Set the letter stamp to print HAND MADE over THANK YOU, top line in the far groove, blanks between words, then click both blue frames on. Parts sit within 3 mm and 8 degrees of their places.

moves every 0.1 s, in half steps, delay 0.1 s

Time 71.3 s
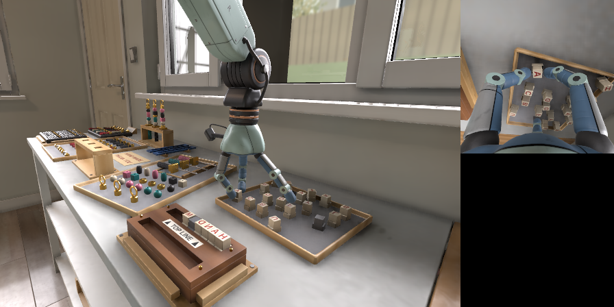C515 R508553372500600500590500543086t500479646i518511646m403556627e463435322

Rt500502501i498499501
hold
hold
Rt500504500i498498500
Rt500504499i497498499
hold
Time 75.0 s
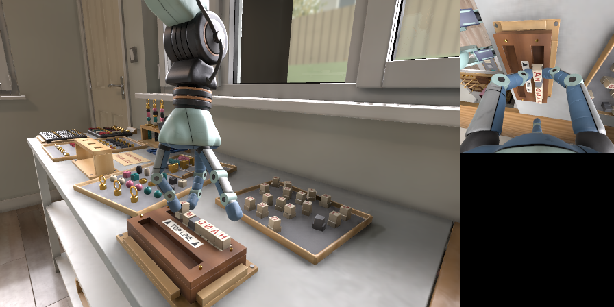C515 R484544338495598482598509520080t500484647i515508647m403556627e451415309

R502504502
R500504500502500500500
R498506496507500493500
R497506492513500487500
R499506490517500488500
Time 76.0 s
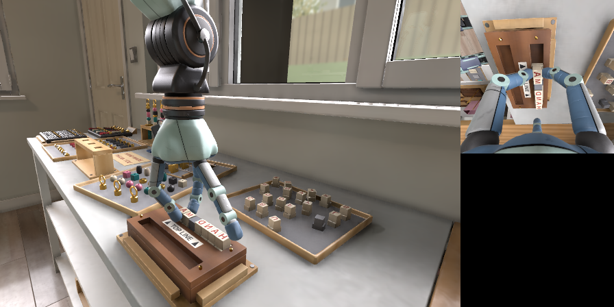C515 R485546336500600499598500520081t500484647i515508647m403556627e450411304

hold
R500500500
hold
Rt500498500i502501500
hold
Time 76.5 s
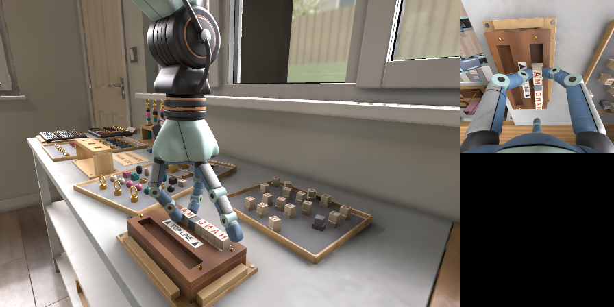C515 R485546336499600499598501520081t500484647i515508647m403556627e450411304

hold
Rt500498500
Ri501501500
hold
Rt500498500i501502500
Rt500498499
hold
Ri500500499
hold
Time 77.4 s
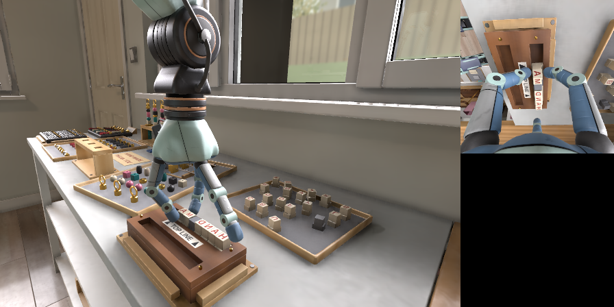C515 R485546336499600499598501520086t500479646i518510647m403556627e450411304

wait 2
R502482500
R508466505
R530466523500504500500
R556472544500506500500
R575482558500506500500
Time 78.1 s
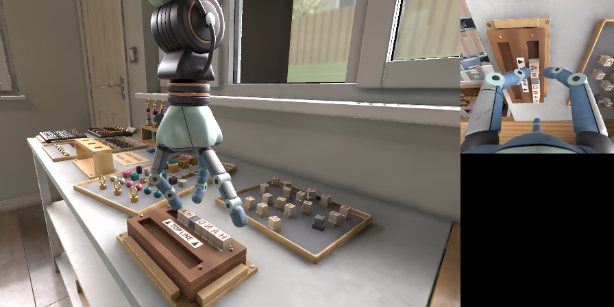C515 R487541338500600499598500519086t500479646i518510646m403556627e449410302

R582492563500506500500
R586500565500506498500
R586508565502506498500
R580514560502506498500
R571518553502506498500
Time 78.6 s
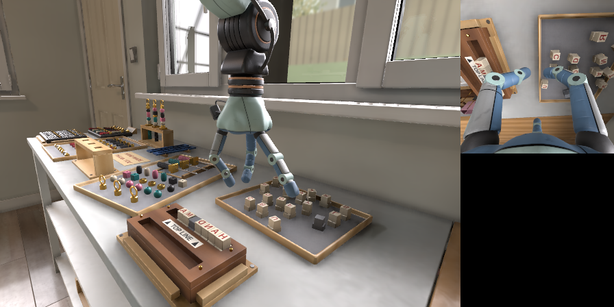C515 R510539356500600499599501513086t500479646i518510646m403556627e460422311

R556520544
R543522533500504498500
R526522519
R513520509
R504512504
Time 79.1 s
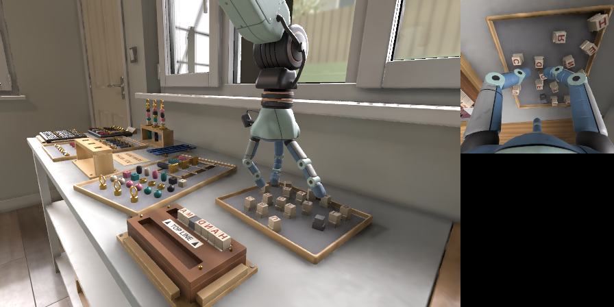C515 R524545366500600499600500509086t500479646i518510646m403556627e468436318

hold
R500500500
hold
hold
hold
R498510500
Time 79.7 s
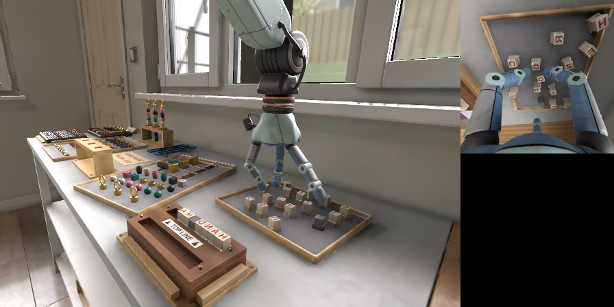C515 R524546367500600500600500509086t500479646i518510646m403556627e469438318

R498520498
R498524498
R500522500
R500518500
R500514500
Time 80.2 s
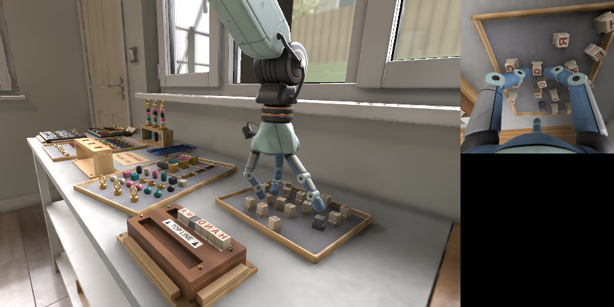C515 R524551367500600500600500509086t500479646i518510646m403556627e470440319

R500506500502500500500
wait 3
Rt500502501i498499501
hold
Ri498499500
Rt500503500i498499500
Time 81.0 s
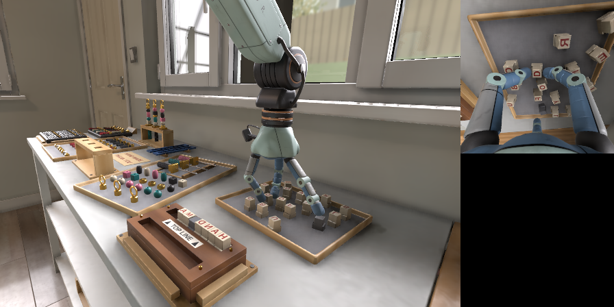C515 R524553367500600500600500509085t500480647i517510647m403556627e470440319

Rt500504499i497499499
Ri498499500
Ri498499500
Rt500502500i498498500
Rt500503500
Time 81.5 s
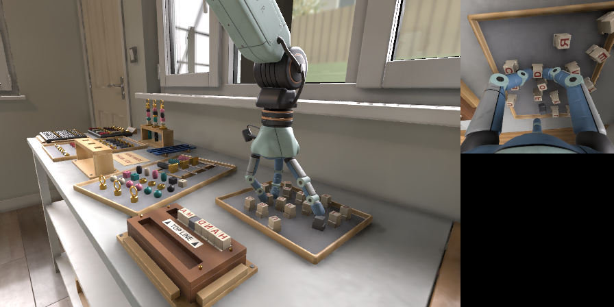C515 R524553367500600500600500509081t500484647i515509647m403556627e470440319

Ri498496499
Rt500503499i498496498
hold
R500498500t500502498
R500484500
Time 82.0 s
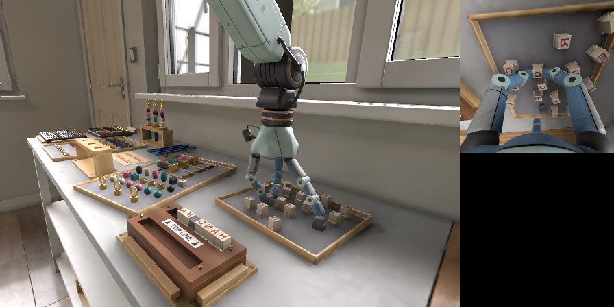C515 R524552367500600500600500509080t500485647i514508647m403556627e470440319

R498468500
R487454493498500502500
R472446483494496501500
R449450471492494501500
R428464460492494503500
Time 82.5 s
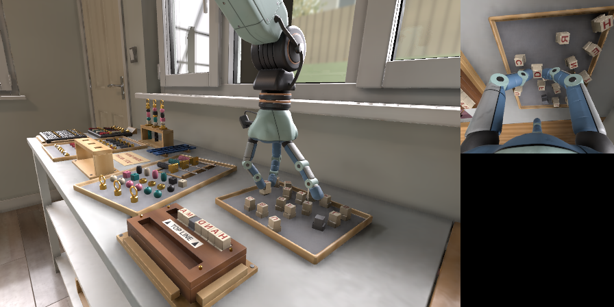C515 R521543365500600499599500510080t500484646i514508647m403556627e467433317

R420476454491494505500
R417482451491494505500
R416488453491494505500
R416494453492492503500
R424500456492494503500
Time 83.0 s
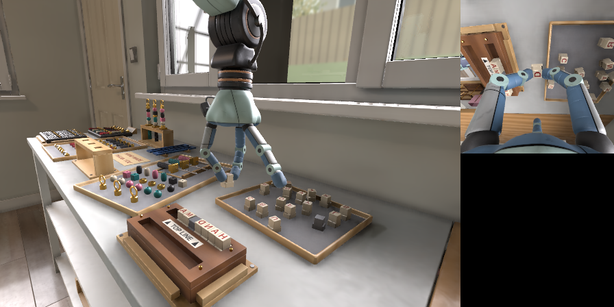C515 R500536352498600491599504516080t500484646i514508647m403556627e455418310

R433502463491494505500
R447506468491494505500
R460508478494496503500
R473510485496498502500
R485510490498498502500
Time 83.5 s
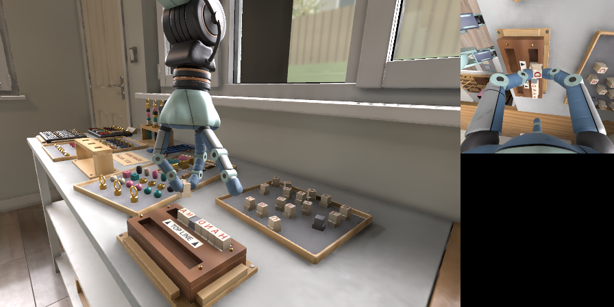C515 R483537342496599485597508521080t500484646i514508647m403556627e448412307

R492506495
R498504500498500502500
hold
hold
hold
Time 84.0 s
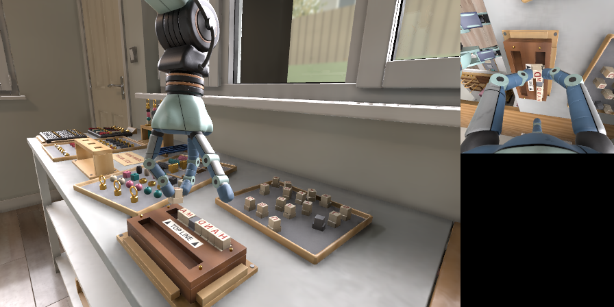C515 R481539341495598483597509522080t500484646i514508647m403556627e448412307

R502510500504500496500
R502520500507500495500
R502522500
R502518500
R500510500
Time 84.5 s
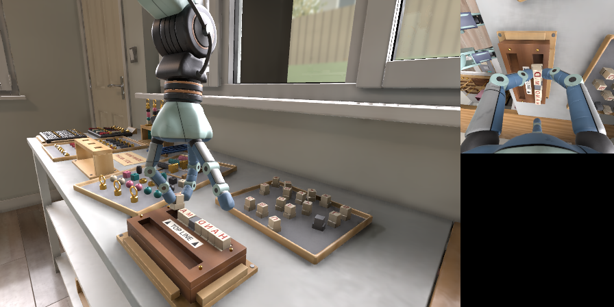C515 R481542341497599486597506522080t500484646i514508647m403556627e448413308

R500506500
R502504500
R504504502
hold
R500504500500500498500
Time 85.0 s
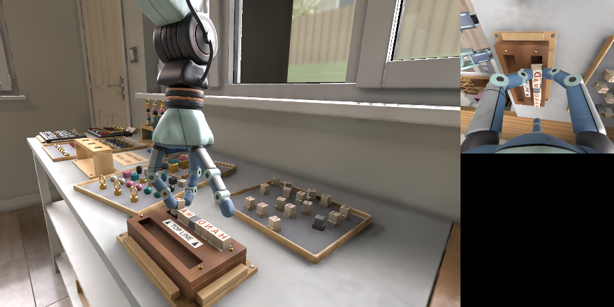C515 R482544341497599486597506522080t500484646i514508647m403556627e449414309

R498508496507500493500
R497510494513500487500
R499506490517500488500
R503506488517500492500
R505506492514500499500
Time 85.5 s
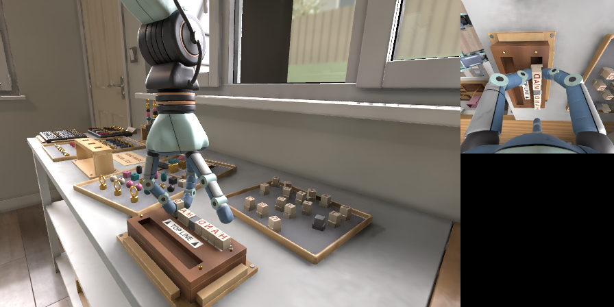C515 R481545340504600494597497522080t500484646i514507646m403556627e447411306

R502504496512500505500
hold
hold
hold
R500494502
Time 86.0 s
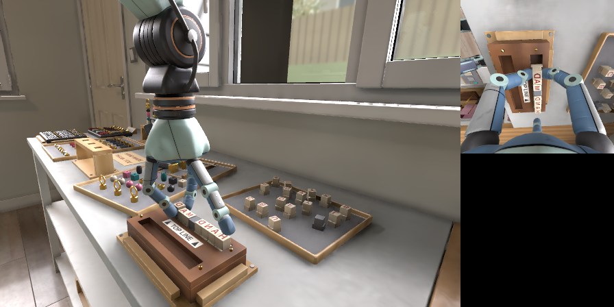C515 R482546339503600502597497522080t500484646i514508647m403556627e448410304

R500486500
R500484500
R500484500
R499484506490500501500
R497486510478498502500
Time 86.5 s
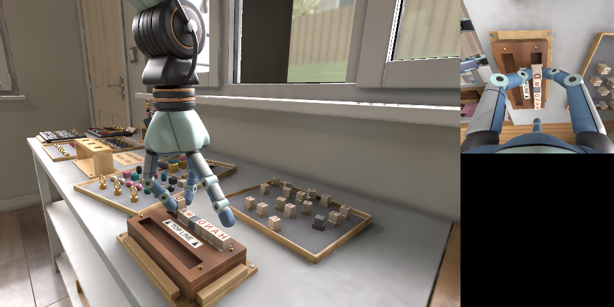C515 R482543340503600502597497522080t500484646i514508647m403556627e446409302

R497488512472498501500
R497488510474498499500
R497492506484500500500
hold
hold
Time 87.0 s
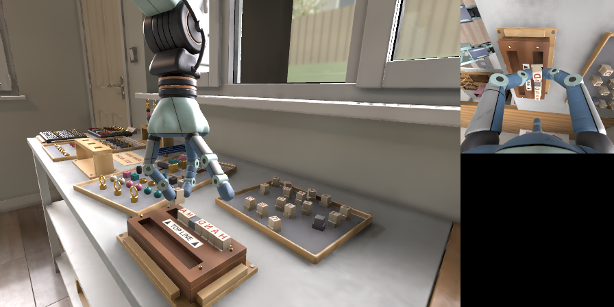C515 R481540341503598482597502523080t500484646i514508647m403556627e446411308

hold
hold
R500510498496504500500
R500520498492508501500
R500522498494506501500
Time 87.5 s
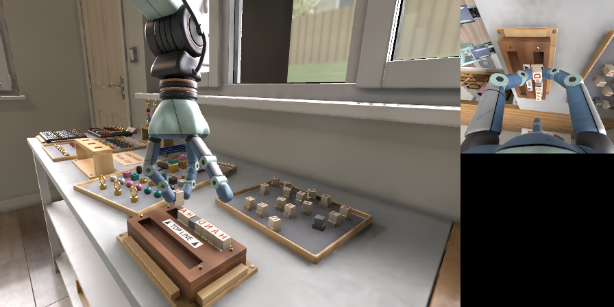C515 R481541341502598480598502521080t500484646i514508647m403556627e447412309

R500516498
R500510498
R500506500
R502504502
R504504504
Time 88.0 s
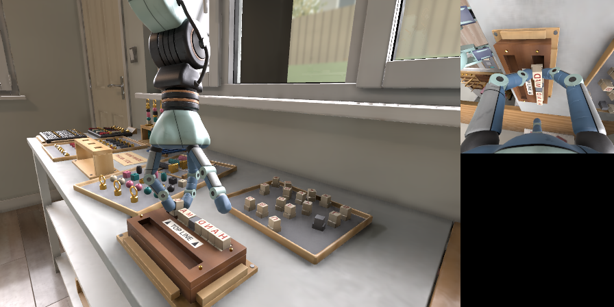C515 R481545341501598478598503519080t500484646i514508647m403556627e449415311

hold
R500504498502500498500
R498504496507500493500
R499504494513500487500
R499502490517500488500
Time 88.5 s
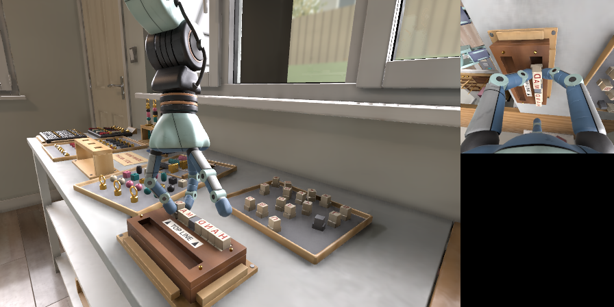C515 R482546341505598481598499519080t500484646i514508647m403556627e448415311

R501502488517502492500
R503502492514500499500
R502502498512500505500
R502500498508500505500
hold
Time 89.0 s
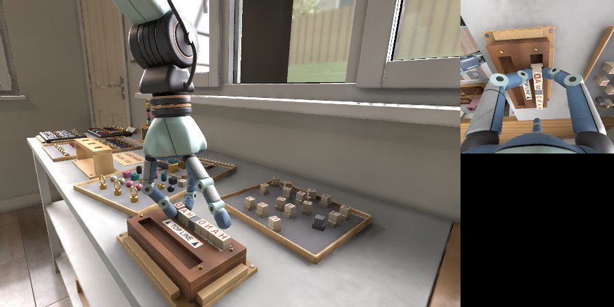C515 R482546339507600495598494518080t500484646i515507647m403556627e447411306

R500500500
hold
Rt500498500i502501500
hold
hold
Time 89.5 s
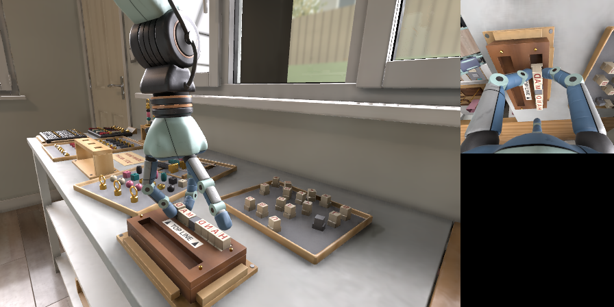C515 R482546339507600495598494518082t500483646i516508647m403556627e447411306

Rt500498500i502501500
Rt500497500i502501500
Ri502502500
Ri501501500
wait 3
R500484500500496502500
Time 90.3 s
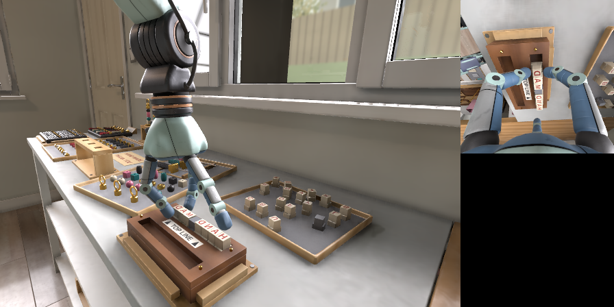C515 R482546339507600495598494518086t500479646i518510647m403556627e447411306

R502470502500490502500
R509472507498472502500
R517484514498452502500
R524490521498438504500
R528492525498432504500
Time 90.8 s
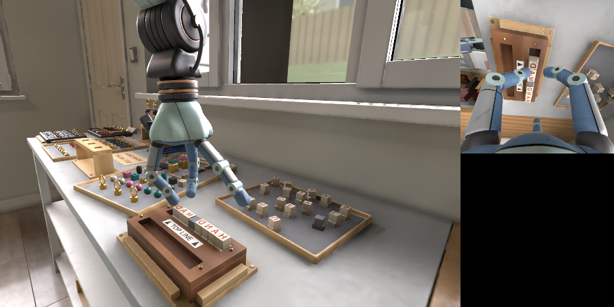C515 R484541341506600496590497544086t500479646i518510647m403556627e446409304

R531492529500428502500
R535492532500426502500
R539494536498426502500
R542496540498428502500
R544498541500428502500
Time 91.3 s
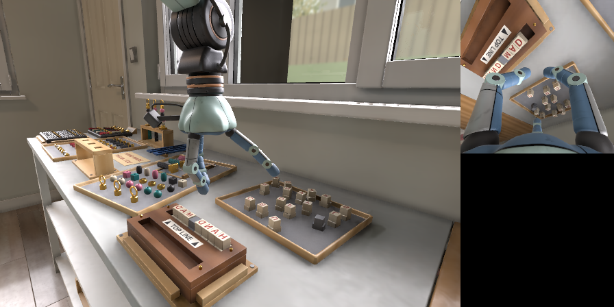C515 R494539350505600498541500591086t500479646i518510647m403556627e450413307

R546498541500428502500
R546498543500428500500
R547500547500428500500
R547500547500428500500
R548502545500428500500
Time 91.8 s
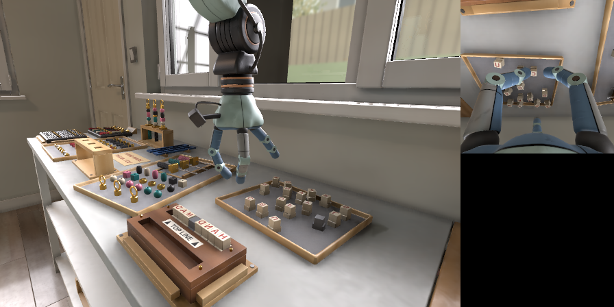C515 R507538363503600500474501597086t500479646i518510647m403556627e457421313

R548504545500428500500
R548504545500430498500
R557506550502432498500
R565508555502440498500
R569512557500464498500
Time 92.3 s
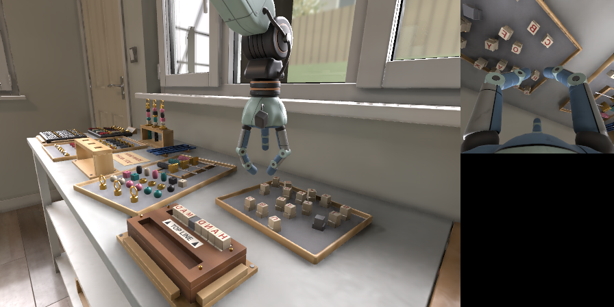C515 R521540376502600502420500561086t500479646i518510647m403556627e465434320

R569516557500488498500
R561520550
R546520539502500498500
R530518525
R517516514
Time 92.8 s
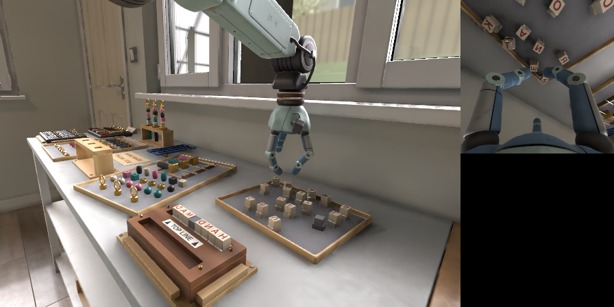C515 R536544389502600502414501552086t500479646i518510647m403556627e474462328

R508510505
hold
hold
R500498502
hold
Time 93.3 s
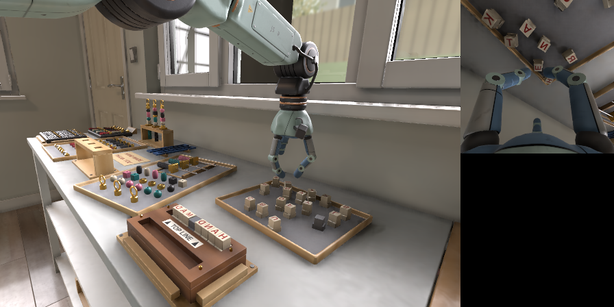C515 R538546390503600502414501552086t500479646i518510647m403556627e475468329

hold
hold
R500508502502502500500
R500516504502504498500
R500522504502504498500
R500524502
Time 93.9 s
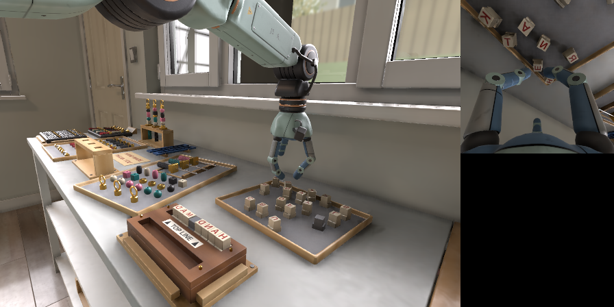C515 R538548391503600503415501553086t500479646i518510647m403556627e475468329

R500522500
R500514500
R500506500
hold
hold
